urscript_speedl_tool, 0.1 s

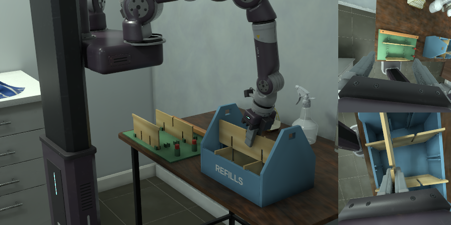R 249 546 1382, -18 94 29, 85 0 53, 10. L -127 253 1965, 38 92 -10, 44 -28 -85, 94. Base. Camera 701, -1 30 95, 100 3 0

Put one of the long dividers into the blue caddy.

speedl(in_tool([-0.029, 0.004, 0.052, 0.00, 0.00, 0.00]), a=5) # right
rq_move(255) # right
speedl(in_tool([0.000, 0.000, 0.000, 0.00, 0.00, 0.00]), a=5) # left
rq_move(0) # left
set_base([0.000, 0.000, 0.00])
